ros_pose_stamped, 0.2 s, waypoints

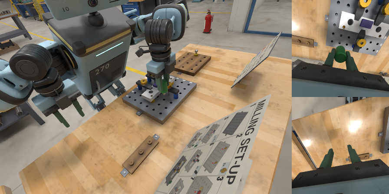R 379 -337 173, 0 0 -100, 0 100 0, 45. L 511 -18 152, -1 1 -100, -1 100 1, 32. Base. Camera 812 -376 508, -58 49 -65, 73 66 -15
right_pose: {position: {x: 0.3793, y: -0.3372, z: 0.1730}, orientation: {x: 0.000, y: -1.000, z: 0.000, w: 0.000}}
right_gripper: {position: 0.0452}
left_pose: {position: {x: 0.5114, y: -0.0183, z: 0.1522}, orientation: {x: 0.004, y: -1.000, z: -0.003, w: 0.005}}
left_gripper: {position: 0.0315}
base: {forward: 0.0000, left: 0.0000, turn_left: 0.000}

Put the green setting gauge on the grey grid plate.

right_pose: {position: {x: 0.3790, y: -0.3371, z: 0.1732}, orientation: {x: 0.001, y: -1.000, z: 0.000, w: 0.000}}
left_pose: {position: {x: 0.5168, y: -0.0504, z: 0.1237}, orientation: {x: 0.003, y: -1.000, z: -0.002, w: 0.003}}
left_gripper: {position: 0.0201}
